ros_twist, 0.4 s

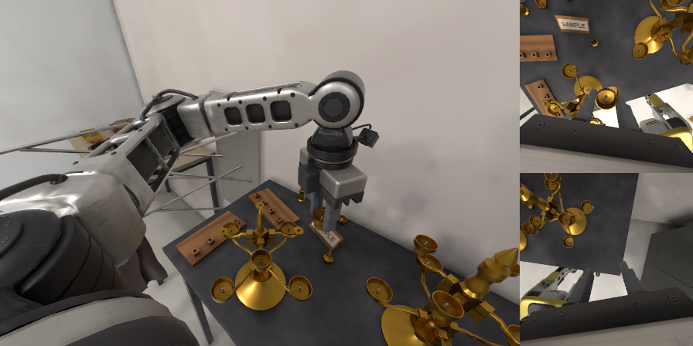R 333 -299 369, 19 7 -98, 34 -94 0, 47. L 382 152 290, 7 -5 -100, -53 -85 1, 35. Base. Head 42 33. Camera 106 60 557, 62 56 -54, 67 -74 0

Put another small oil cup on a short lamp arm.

right_twist: {linear: {x: 0.000, y: 0.000, z: 0.000}, angular: {x: 0.00, y: 0.00, z: 0.00}}
right_gripper: {position: 0.047}
left_twist: {linear: {x: 0.046, y: 0.227, z: 0.000}, angular: {x: 0.00, y: -0.02, z: 0.42}}
left_gripper: {position: 0.025}
cmd_vel: {linear: {x: 0.000, y: 0.000}, angular: {z: 0.000}}
head: {pan: 0.00, tilt: 0.00}
